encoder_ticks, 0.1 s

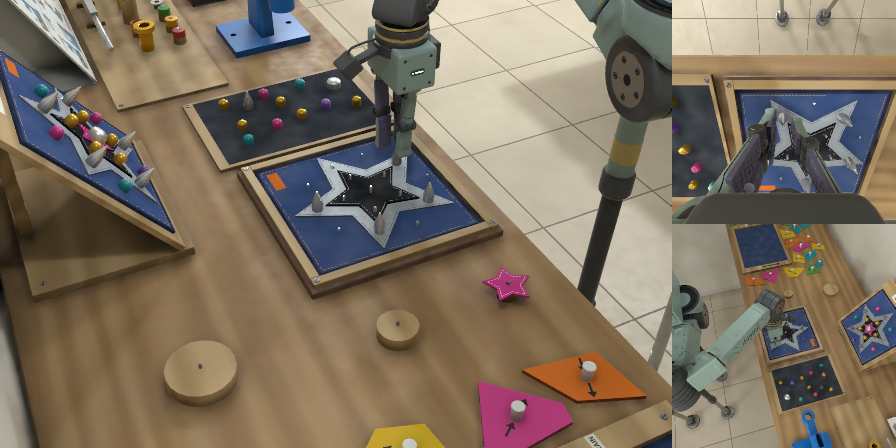R joints 99 110 -71 132 -62 90 38, 517 -146 51, 0 0 -100, 3 100 0, 19. Torso joints 573. Base. Camera 979 637 681, -32 -69 -65, -90 44 -2
3171,3303,1239,3547,1338,3068,2481,19,573,0,0,2048

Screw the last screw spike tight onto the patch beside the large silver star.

3169,3306,1259,3520,1352,3092,2444,22,573,0,0,2048
